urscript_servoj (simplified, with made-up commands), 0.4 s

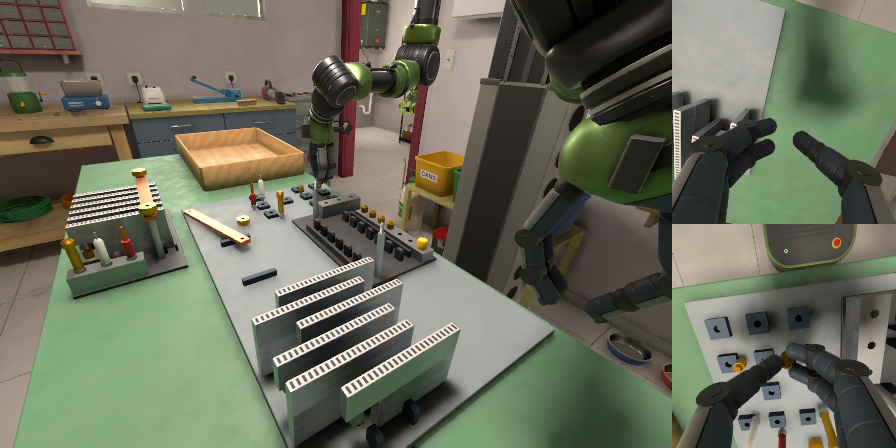R joints -18 -2 93 -39 -104 -75, 431 -179 78, 0 0 -100, 4 100 0, 4, tips 0 -10 145, 12 10 147, -12 11 146. L joints 16 14 91 -40 -97 -104, 523 418 179, 0 0 -100, -16 99 0, 16, tips 0 17 145, 12 -16 146, -12 -16 146. Torso joints 824. Base. Camera 804 479 348, -48 -74 -47, -85 53 2
right: servoj([-0.3118, -0.0316, 1.6308, -0.6761, -1.8115, -1.3174])
right: rq_move(248)
right: set_thumb([0.000, -0.010, 0.145])
right: set_index([0.012, 0.010, 0.147])
right: set_middle([-0.012, 0.011, 0.146])
left: servoj([0.2715, 0.2498, 1.5803, -0.7039, -1.6994, -1.8192])
left: rq_move(223)
left: set_thumb([0.000, 0.017, 0.145])
left: set_index([0.012, -0.016, 0.146])
left: set_middle([-0.012, -0.016, 0.146])
set_torso([0.824])
set_base([0.000, 0.000, 0.0000])

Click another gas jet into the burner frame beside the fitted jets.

right: servoj([-0.5287, -0.0238, 1.6525, -0.6830, -1.7686, -1.4178])
right: rq_move(255)
right: set_thumb([0.000, -0.002, 0.142])
right: set_index([0.012, 0.004, 0.144])
right: set_middle([-0.012, 0.004, 0.144])
left: rq_move(222)
left: set_thumb([0.000, 0.017, 0.146])
left: set_index([0.012, -0.016, 0.147])
left: set_middle([-0.012, -0.016, 0.147])
set_base([0.000, 0.000, -0.0003])
